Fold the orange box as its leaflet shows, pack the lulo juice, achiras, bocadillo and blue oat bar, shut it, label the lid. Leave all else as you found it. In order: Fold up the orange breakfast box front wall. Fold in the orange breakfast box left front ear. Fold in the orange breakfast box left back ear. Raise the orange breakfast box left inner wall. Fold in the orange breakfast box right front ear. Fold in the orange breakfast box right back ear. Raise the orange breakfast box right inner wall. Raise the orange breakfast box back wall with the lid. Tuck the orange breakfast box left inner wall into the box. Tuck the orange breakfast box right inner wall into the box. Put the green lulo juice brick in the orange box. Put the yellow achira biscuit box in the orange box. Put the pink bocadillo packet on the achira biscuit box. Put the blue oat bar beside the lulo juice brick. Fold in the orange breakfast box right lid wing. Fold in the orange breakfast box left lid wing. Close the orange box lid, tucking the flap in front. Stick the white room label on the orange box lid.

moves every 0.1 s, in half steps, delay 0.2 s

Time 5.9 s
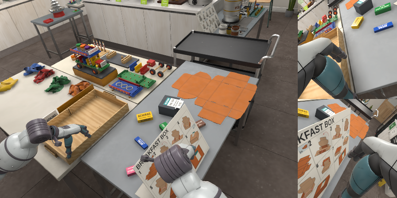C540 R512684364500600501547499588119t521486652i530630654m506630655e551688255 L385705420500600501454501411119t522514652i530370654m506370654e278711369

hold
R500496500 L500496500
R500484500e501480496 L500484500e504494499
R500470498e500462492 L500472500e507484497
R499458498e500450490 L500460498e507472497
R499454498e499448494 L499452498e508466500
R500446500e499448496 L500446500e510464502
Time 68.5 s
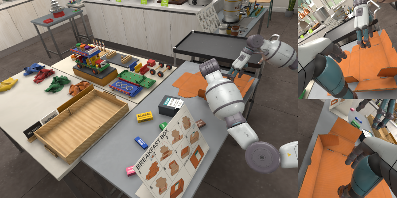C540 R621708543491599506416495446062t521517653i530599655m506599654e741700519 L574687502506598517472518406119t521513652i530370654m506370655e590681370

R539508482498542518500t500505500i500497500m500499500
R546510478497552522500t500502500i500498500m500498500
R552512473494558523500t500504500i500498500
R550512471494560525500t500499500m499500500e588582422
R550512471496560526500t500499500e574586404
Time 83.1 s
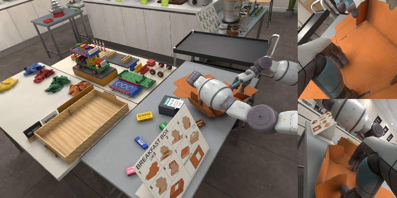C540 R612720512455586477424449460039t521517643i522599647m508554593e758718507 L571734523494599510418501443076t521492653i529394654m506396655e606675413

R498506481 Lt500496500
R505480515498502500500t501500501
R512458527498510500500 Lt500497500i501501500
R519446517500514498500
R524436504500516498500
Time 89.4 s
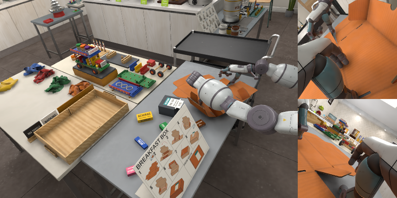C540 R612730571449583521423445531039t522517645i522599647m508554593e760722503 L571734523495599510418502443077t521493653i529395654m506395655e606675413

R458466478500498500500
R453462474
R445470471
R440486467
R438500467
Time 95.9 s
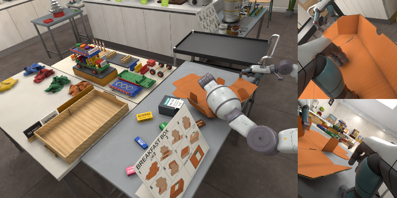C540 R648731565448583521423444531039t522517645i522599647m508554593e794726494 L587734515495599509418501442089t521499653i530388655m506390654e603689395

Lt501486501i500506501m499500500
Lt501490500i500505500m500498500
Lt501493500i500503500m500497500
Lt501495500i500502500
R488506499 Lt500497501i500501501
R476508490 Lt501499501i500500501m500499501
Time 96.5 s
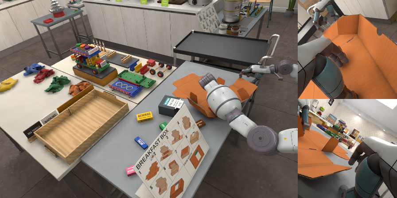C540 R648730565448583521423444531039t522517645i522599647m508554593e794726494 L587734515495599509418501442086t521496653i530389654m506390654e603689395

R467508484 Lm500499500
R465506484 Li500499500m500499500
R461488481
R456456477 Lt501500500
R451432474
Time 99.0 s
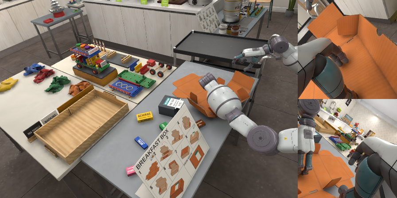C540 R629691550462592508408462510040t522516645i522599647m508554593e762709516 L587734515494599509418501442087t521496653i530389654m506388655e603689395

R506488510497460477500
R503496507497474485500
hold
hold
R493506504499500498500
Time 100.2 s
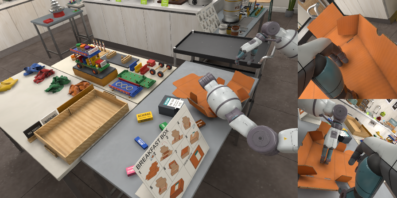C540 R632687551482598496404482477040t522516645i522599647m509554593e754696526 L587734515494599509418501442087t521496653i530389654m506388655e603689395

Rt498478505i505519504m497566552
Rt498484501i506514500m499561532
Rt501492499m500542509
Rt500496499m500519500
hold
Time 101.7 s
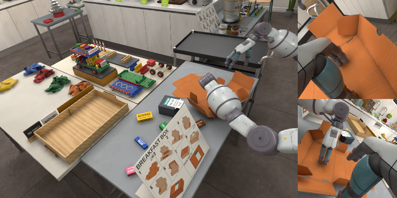C540 R623690553486599496406485468110t522494654i530622656m506627654e743691526 L587734515494599509418501442087t521496653i530389654m506388655e603689395

R462516514501492496500t499504500i500498498m500495500
R462518514501492496500t500505500i501498498m500495500
R462518512500492498500i501504498m500495500
R464520512500492498500t500504500i500512499m500495500
R464520512503492497500t500504500m500495500
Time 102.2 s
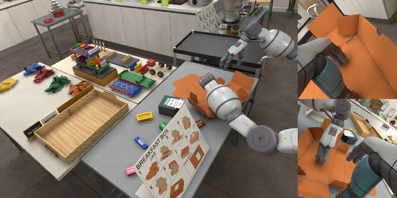C540 R614693556489599496409488461096t521501653i530616655m506619654e732686526 L587734515494599509418501442087t521496653i530389654m506388655e603689395

R466522513503492497500t500504500m500495500
R468522513501492496500t500504500m500495500
R471526512501494496500t500504500m500495500
R473526512502494499500t500504500m500495500
R475530511502494499500t500503500m500495500
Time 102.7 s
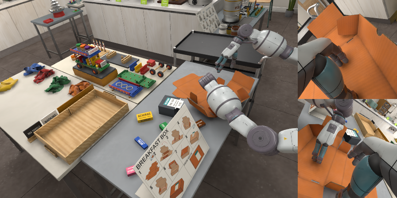C540 R607697558492600496412491454092t522506653i530628654m506611654e723681524 L587734515494599509418501442087t521496653i530389654m506388655e603689395

R481530512501496496500t500503500m500495500
R483534510501496496500t500503500m500495500
R486538509t500503500m500495500
R490542508500498498500t500504500m500495500
R492542508500498498500t500507500m500495500
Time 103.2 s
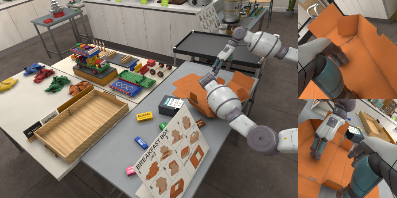C540 R602704560494600497414494449084t522511653i530628654m506603654e717679523 L587734515494599509418501442087t521496653i530389654m506388655e603689395

R492544508502498499500t500499500i500496501m500499500
R492544506t500504500i500491502m500498500
R495546505500500498500t500499500i500496500m500497500
R495544505t500504500i500496500m500495500
R495544505t500506500i500495499m500495500
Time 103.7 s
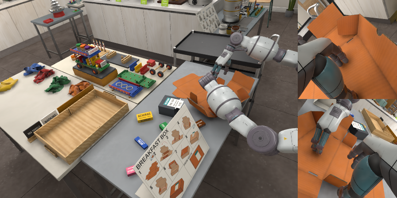C540 R602714561496600498415495448073t522516653i530621655m506598654e716681521 L587734515494599509418501442087t521496653i530389654m506388655e603689395

R495546505t500509500i500491500m500495500
R495544505t500502500i500496500m500495500 L496540499
R495532505t500501500i500496500m500495500 L493524496
Rt499501500i500496500m500495500 L487506493
Rm500495500 L484488490
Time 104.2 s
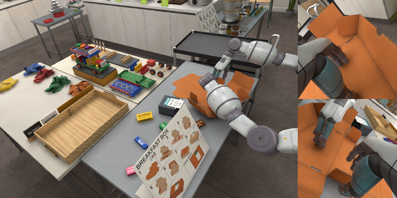C540 R601724561496600498414496448059t522522654i530614655m506589654e715684519 L587734515494599509418501442087t521496653i529389654m506388655e603689395

Rt500503500i500496500m500495500 L486472490
Rt500503500i500496500m500495500 L494474492t500502500m500499500
Rt500504500i500496500m500495500
Rt500504500i500496500m500495500
Rt500504500i500496500m500495500
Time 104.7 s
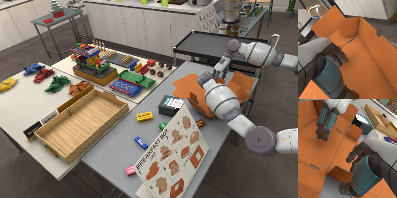C540 R601724562496600498414496448049t521525654i529607655m506581654e715684519 L585729513494599509418501442088t522496653i530387654m506388655e601688393

Rt500504500i500496500m500495500 L500502502
Rt500504500i500496500m500495500
Rt500505500i500495500m500495500
Rt500505500i501495500m500495500
Rt500505500i501495500m500495500
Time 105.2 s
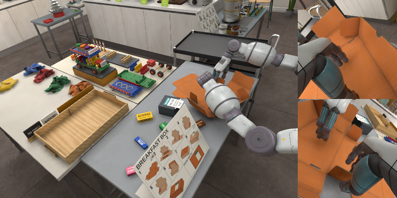C540 R601725562496600498414496448035t522531654i529601655m506573655e715684519 L585729513495599509418501442089t521497653i530387654m506387655e601687393

Rt500505500i500495500m500495500
Rt500505500i500495500m500495500
Rt500505500i500495500
Rt500505500i500494500
Rt500505500i500494500
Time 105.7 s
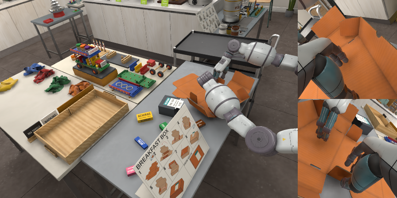C540 R601725562496600498414496448019t522539654i530592655m506565655e715684519 L585730513495599509418501442089t521497653i530387654m506387655e601687393

Rt500506500i500494500
Rt500500499i500494500
R502500499i500494500
R503498497i500494500
R503498497i500494500
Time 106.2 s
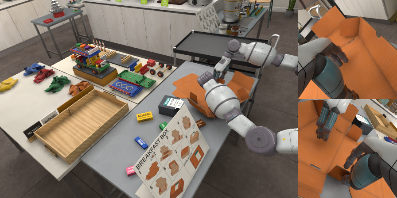C540 R601725562496600498414496448011t522543654i530583655m506565655e716684519 L585730513495599509418501442089t521497653i530387654m506387655e601687393

Ri500494499
Ri500494499
Rt500499500i500495500
R500500500
R500500502500496500500i500496500 L501500502500498500500
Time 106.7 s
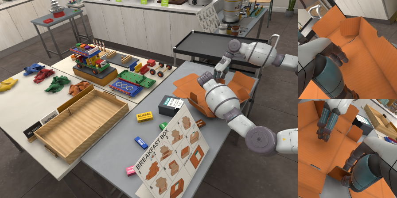C540 R601724561496600498414496448007t522542653i530573654m506565655e716684519 L585730513495599509418501442089t521497653i530387654m506387655e601687393

R498500508500494500500i500495500 L507500506500494500500
R496500516500490500500i500495500 L514500510500490500500
R493502523500484500500i500495500 L519502515500484500500
R490500526500482500500t500507499i500497499m500498499 L523502518500482500500
R490500526500482500500t500502500i500498500m499500500 L525500518500482500500
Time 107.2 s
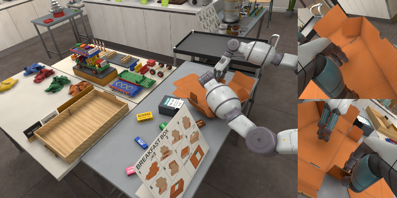C540 R601724564496600498418496443004t522541653i530567655m506565655e711678519 L587730515494599509422501438089t521497653i530387654m506387655e602689393

R493500523502484500500 L521500515500484500500e501506494
R494498515502488499500t500505499i500494498m500498499 L516500512500488500500
Rt501512496i499490496m501496498 L509510506502494500500
Rt501516495i499489495m501495497 L506526501
L504534501
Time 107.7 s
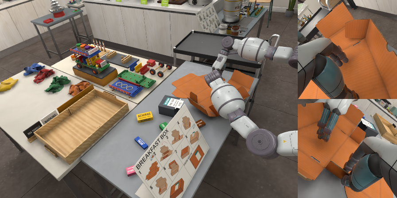C540 R599724569496600497427496432000t522543653i530564655m506563654e697662517 L592730519493599507431500427089t521497653i530387654m506387655e603691392

R500500502500498500500i500488496m500496499 L502534500
L500528498
Ri499487495 Lt500498500
hold
L498528500i502499501
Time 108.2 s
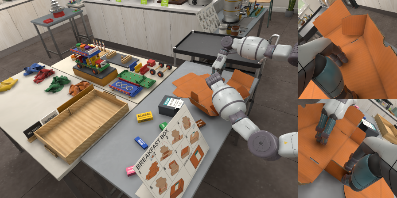C540 R599724569496600498427496432000t522545653i531564655m506560653e696660516 L593734519492599509432501427090t521498653i529388654m506387655e604693392

Lt501498500
hold
Lt501497500i501498500
R497504505 Lt501497501
R497504505500500500500 Li502498500
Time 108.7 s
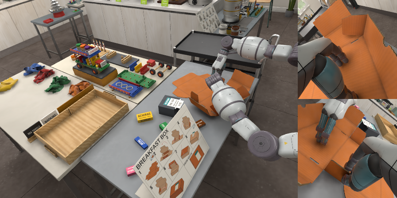C540 R599724569497600498427496432000t522544653i529564655m506560653e696660516 L593734519493599509432502427090t521498653i529388655m506387655e604693391

hold
Lt501497501
Li502498500
Rt500510497i500492497m500499499 Lt501496500
Rt500503499i500498499
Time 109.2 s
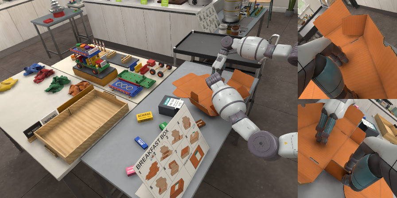C540 R599724569496600498427496432000t522544653i529564655m506560653e696659516 L593734519493599509432501427089t521497654i530388655m506387655e604693392

Rt500499500i500501500m500501500
Li502498500
Rt500499500m500501500
Ri500501500m500501500
Rt500497500i500503500m500504500
Rt499492500i500510500m500510501
Rt499490500i500513499m500513500 Lt501496501
Ri500511500m500514501
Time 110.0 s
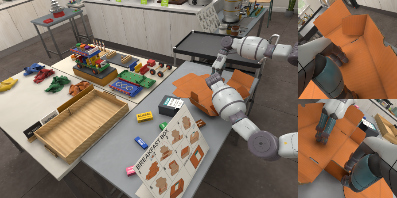C540 R599724569496600498427496432005t522541653i530568655m506564653e696659516 L592734519493599509432501427089t521497653i530388655m506387655e604693391

Rt500497500i500506500 Lt502495501
hold
R497504503500502500500t500501500m500502500 L500524498498504500500
R500504500500506500500t500502500 L500506500498516500500
R507506496500512500500t500503500 L496490499500528498500
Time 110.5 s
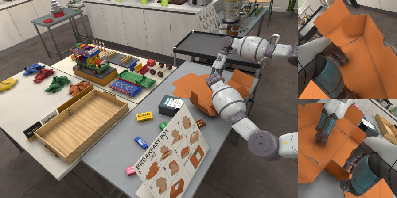C540 R599724569496600498427496432027t521532653i530580655m506580655e696660516 L592734519493599508432501427089t521497653i530387655m506387655e604693392

R511504490500514500500 L475490492500524498500t500497500
R511500488498514500500 L460498485500514500500t499501500i499501500
R510498486498514500500 L473522485t498503499i498502500
R510502486500514502500 L489534493t499504499
L500530498t499503500
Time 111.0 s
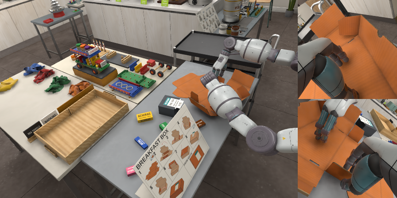C540 R601724567497600498420497440025t521535653i530580655m506581654e709676519 L587733517494599509421501439086t523494654i531386655m506387655e603689395

L498530500
R493506503498500500500 Lt500503500
Lt500503500i501499500
R496504501
Lt500504500
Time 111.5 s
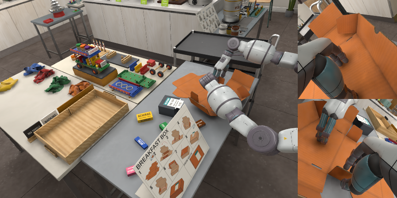C540 R602724565496600498417496445025t521535653i530580655m506581654e712679520 L587734517494599509421501439087t521495653i530388654m506387655e603689396

L497504503
Lt500505500
Lt500501500
Lt500499500
hold
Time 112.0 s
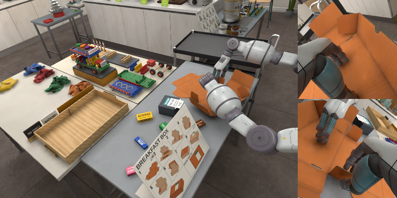C540 R601725566496600498417496444025t521535653i530580655m506581654e712679520 L587734517495599509421501439091t522498654i530387654m506387655e603689396

Rt500501500i500498500m500498500 L500508498
R502504500500502498500t500504500i500495500m500495500 L499522496t500498500
R502502499i500495500m500495500 L499532494500502502500
Rt500504500i500495500m500495500 L499534494
Rt500503500i500495500m500495500 Li501501501
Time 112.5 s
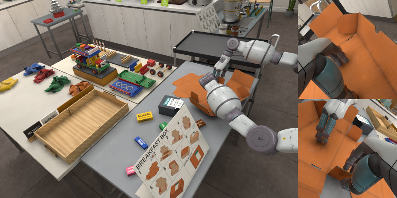C540 R602724565497600498416496445019t521538653i530577655m506577655e713680520 L587734517494599509421501439090t521498653i530387654m506387655e603689395

Rt500503500i500495500m500495500 Lt501498500
R497506503t500503500i500494500m500495500 Li502502501
Rt500504500i500494500m500495500 Lt502498500
Rt500504500i500494500m500495500 Li503503501
Rt500504501m500496500
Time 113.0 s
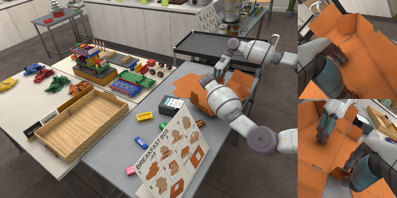C540 R602724565497600499416496445006t522543653i530569655m506570655e713680520 L587734517494599510421501439090t520497653i528386654m506387655e603690395

Rt500501500i500498499m500499499
Rt500507498i500495498m500498499 Lt503497501i503503501
Rt501513495i500491496m500496497
Rt501516494i499489496m500495497 Li503503500
Ri499490496 Li503504500
Rt501515495i499489496m501494498
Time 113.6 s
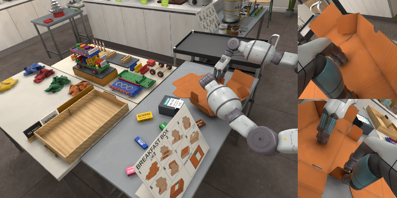C540 R602724565497600499416496445000t522546653i530564654m506566654e713680520 L587734517494599510421501439090t521497653i529386655m506387655e603690395

Li504504501
Lt503496501
hold
Li503505501
Lt503496500
R503496488504498499500
R510488467510498500500
R517486453512498501500
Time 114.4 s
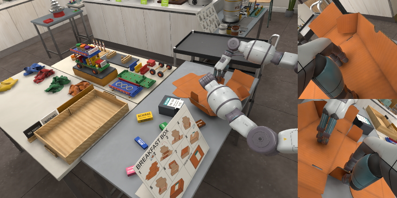C540 R602724565497600499417497445000t521546653i529564655m506565654e714681520 L587734517494599510421501439090t521497653i530386655m506387655e603690395

R523490448512496503500 Li502506500
R525498448512496503500 Lt503495501i500506500
R523508448512496501500t504516495m500497499 Li499506500
R522520450510496500500 Li499507501
R522534450510496500500 Li498507501
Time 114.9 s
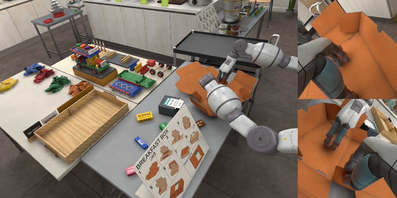C540 R608721553494599512418502443000t519546653i529565655m506564654e729694520 L587734517494599510420501440090t521498653i534386654m506387655e603689396

R521544456510496500500i500487495m500498499
R515552460510496500500 Li498508501
R508548475506498499500 Lt504494501i497508501
R500540490i500486494m500501500 Li497508501
R496526501499498498500m500498499 Lt505494501i496508501
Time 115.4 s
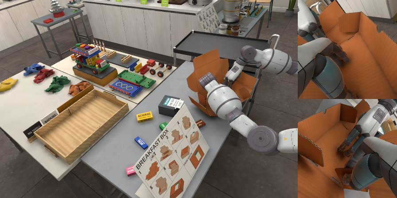C540 R614727542492597524419508442000t523546653i529566655m506562653e740703517 L588734516494599510420501440090t520497653i533386655m506387655e603689396

R495520503
Li496508500
Rt499516495i499486495 Lt506494501i497508500
hold
hold
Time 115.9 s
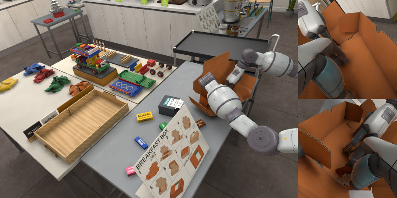C540 R614729541492597525419508442000t524546653i530566655m506561652e740703517 L588734516494599510420501441089t520497653i529388655m506387655e603689396

L496530501t506495501i500504501m500499500
L491492502500494498500i500503501
Rt498516495 L485440503501488496500i501502501
L481394495506478493500t501501500i501497500m500499500
L482378481506468491500t496504499i501494499e468478451
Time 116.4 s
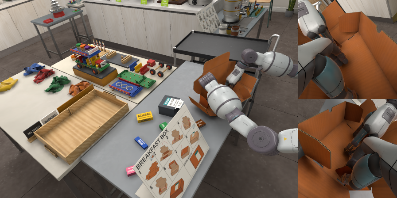C540 R613730541492597524419508442000t524546653i530566655m506561652e740703517 L587732516495599509421502438083t525493654i528393655m506387655e602688394

R500522500494500499500 L481398459507456487500t496506499i501494499m500499500e469496423
R498532501486502497500 L480416444508444485500t497504499
R497542503483502494500 L476436435510438484500t498503500i501498500m500499500
R499550504483502494500 L476440435510438484500t499501500
R499552504483502494500 L472450434512438484500t499501500i500499500m500499500
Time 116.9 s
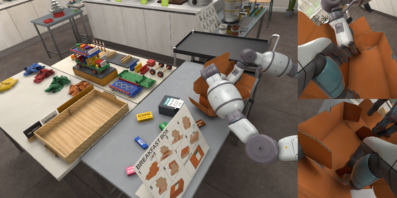C540 R613731542492598519419505442000t523545653i529565655m506561652e738703516 L582703507500599515452513413092t522498653i530386654m506386654e595688373

R499550504482502496500 L470462437513438487500t500501500i500499500m500499500
R500548502489502495500 L463480438515438489500m500499500
L458494441517438490500t500501500i500499500
L454506442518438492500t500501500i500499500m500499500
L452510443518438492500i500499500
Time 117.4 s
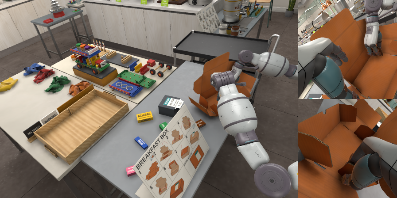C540 R613734542495600507417500444000t522545653i529564655m506561652e735703515 L574691489499596528509528404095t521500653i530384655m506384654e596694346

L455516446520438494500t500501500i500499500m500499500
L459526449519438496500i500499500m500499500
R500546500502500490500 L468548451519438498500t500501500i500499500m500499500
R496546499508500481500 L478570456518440500500
R497544497512500474500 L487592468516452504500
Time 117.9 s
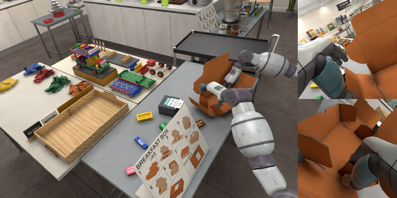C540 R613734542496600507417500444000t522545653i529564655m506561652e735702516 L563693474485589542560542432098t521501653i530383655m506383654e609710331

R496544499513500472500 L492604482509466504500
R498544500513500472500 L496602493503482503500
R500542500514500475500 L496586501500492502500
R504542501510500482500 L497556503
R507540504 L499526506498500500500
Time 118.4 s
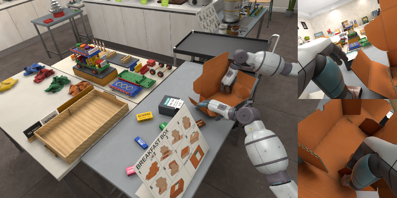C540 R612734541515597518418523447000t522541654i529562654m506560652e725696517 L560715467470584546577549460099t521502653i530383655m506383654e629727329

hold
hold
hold
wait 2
L496506507
L496508509
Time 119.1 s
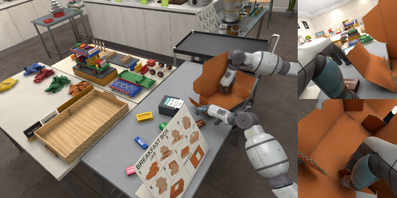C540 R611734541519596519419526448000t522541654i529561654m506560652e725695517 L560720467470584545577549460099t521502653i530383655m506383654e630728329

hold
hold
L509502514495504495500
L520500527494510490500
L532498538496512493500
